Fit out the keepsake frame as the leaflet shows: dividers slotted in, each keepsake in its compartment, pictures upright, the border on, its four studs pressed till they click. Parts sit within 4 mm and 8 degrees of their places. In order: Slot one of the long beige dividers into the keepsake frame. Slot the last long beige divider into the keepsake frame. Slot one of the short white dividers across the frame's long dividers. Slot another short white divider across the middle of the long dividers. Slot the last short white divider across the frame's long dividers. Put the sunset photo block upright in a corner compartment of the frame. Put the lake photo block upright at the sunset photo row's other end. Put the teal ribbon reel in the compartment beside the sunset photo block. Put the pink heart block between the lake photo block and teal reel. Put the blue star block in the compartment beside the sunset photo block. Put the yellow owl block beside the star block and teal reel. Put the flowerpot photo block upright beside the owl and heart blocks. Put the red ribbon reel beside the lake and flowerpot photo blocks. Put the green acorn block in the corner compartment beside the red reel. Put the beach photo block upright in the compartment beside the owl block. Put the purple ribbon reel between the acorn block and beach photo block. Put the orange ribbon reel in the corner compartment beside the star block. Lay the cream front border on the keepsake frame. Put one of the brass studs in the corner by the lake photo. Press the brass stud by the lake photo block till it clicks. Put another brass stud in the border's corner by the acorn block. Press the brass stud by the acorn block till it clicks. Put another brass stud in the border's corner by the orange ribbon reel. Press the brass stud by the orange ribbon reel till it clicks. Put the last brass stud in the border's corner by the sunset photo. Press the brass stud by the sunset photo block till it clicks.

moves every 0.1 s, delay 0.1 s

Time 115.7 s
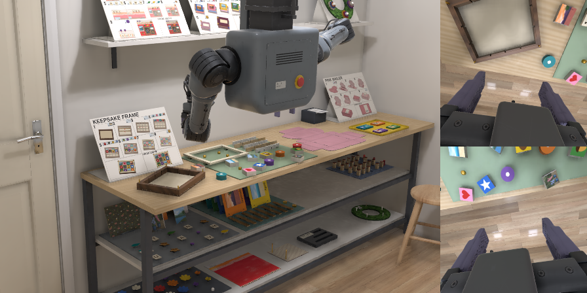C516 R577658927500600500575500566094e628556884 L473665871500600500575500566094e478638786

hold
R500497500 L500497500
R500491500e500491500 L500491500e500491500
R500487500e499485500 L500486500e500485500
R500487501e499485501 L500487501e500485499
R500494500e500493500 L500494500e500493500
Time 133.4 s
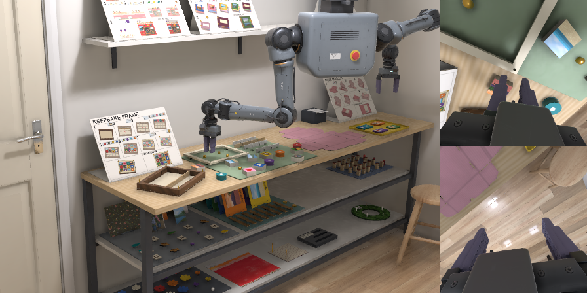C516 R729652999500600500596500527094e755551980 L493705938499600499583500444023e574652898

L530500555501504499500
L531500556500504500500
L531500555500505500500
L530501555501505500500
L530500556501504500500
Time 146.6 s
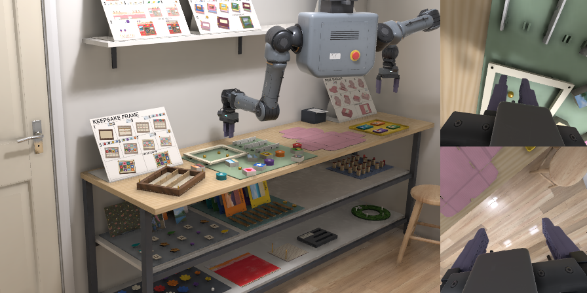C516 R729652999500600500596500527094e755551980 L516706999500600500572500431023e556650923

L530500551500504500500
L526502546501504500500
L519508533
L512514519
L505515508500501500500
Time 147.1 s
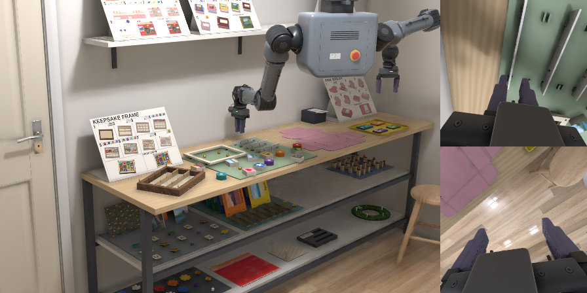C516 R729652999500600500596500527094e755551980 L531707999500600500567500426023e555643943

L501511502
L500506500
hold
L500500500
hold
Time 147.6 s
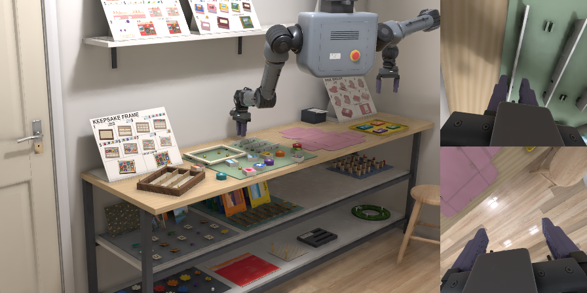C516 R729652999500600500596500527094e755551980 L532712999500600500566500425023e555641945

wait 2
L503503503
L506508506
L510513510
L512517510
L509516507
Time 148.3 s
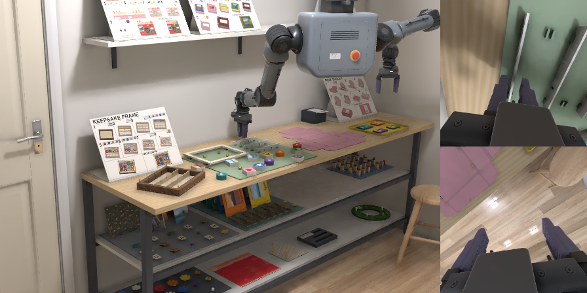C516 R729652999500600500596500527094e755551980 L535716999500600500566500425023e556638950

L503513502500500499476
L499508500
L499505500
hold
hold
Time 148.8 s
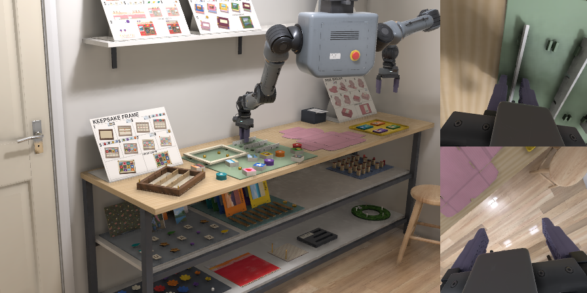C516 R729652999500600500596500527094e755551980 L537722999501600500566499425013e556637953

hold
hold
hold
hold
L500492500
L500482499
